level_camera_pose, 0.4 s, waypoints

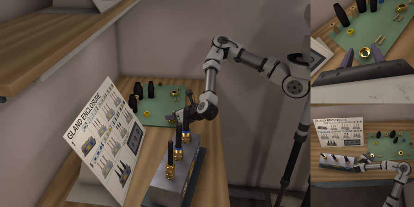R 73 653 1050, -56 50 66, 77 1 64, 52. Base. Camera 708, -1 49 87, 100 1 0
R518663512444550566577501564052 B500500500

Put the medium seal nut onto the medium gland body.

R518670513444550566577501564052
